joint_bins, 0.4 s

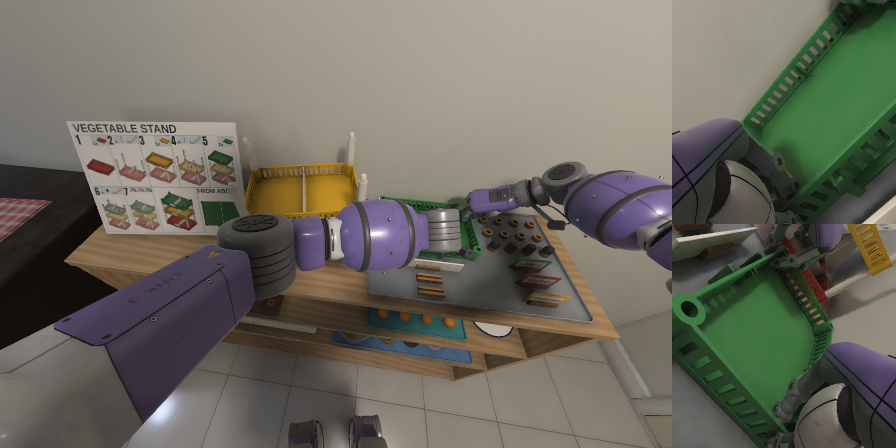R joints 65 60 -65 55 124 -56 -112, 521 -425 36, 37 -8 -92, 22 98 0, 0, tips 15 40 125, 24 54 125, 6 54 125, -10 40 65. L joints 74 -15 -92 68 22 -87 70, 445 -183 36, 6 26 -96, -97 22 0, 0, tips 16 -39 124, 27 -51 124, 7 -51 125, -10 -40 63. Torso joints 517. Base. Head -4 50. Camera 106 -6 529, 64 -5 -76, -7 -100 0

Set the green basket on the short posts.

130 131 128 133 126 127 133 0 129 135 122 127 124 125 128 124 125 128 128 126 130 129 130 133 129 124 127 0 128 128 128 128 128 129 128 129 128 128 128 126 128 128 128 128 128 128
